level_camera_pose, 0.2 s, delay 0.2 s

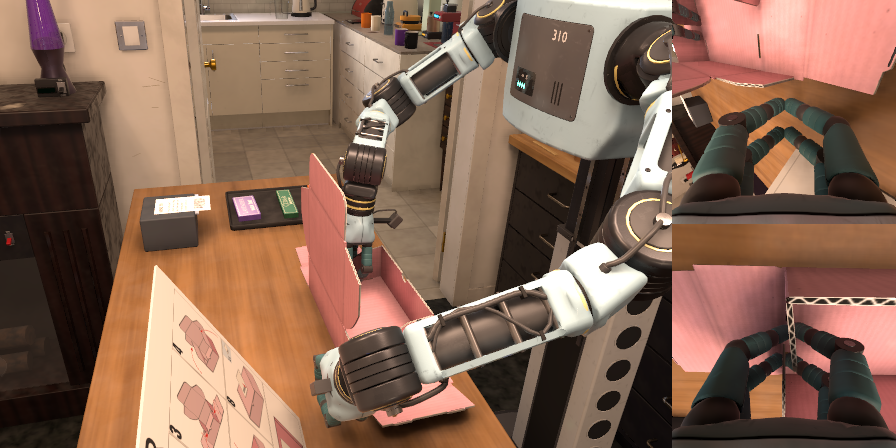R 27 551 877, -12 99 -4, 30 0 -95, 0, tips 17 1 127, 19 15 129, -19 7 126, -19 -7 126. L 6 527 550, -19 74 65, 21 67 -71, 0, tips 18 7 130, 19 -6 131, -19 -6 130, -19 7 130. Base. Camera 570, 1 45 89, 100 -1 0
R507638469488599496530500405000t500500500i500500500m500500500r500500500 L501632388481574565521567429000t500500500i500500500m500500500r500500500 B500500500

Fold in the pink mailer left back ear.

R507640469487599497530501405000t500510494i500485494m500489494r500512494 L509633396478574563518567428000t500498499i500504499m500502499r500497499
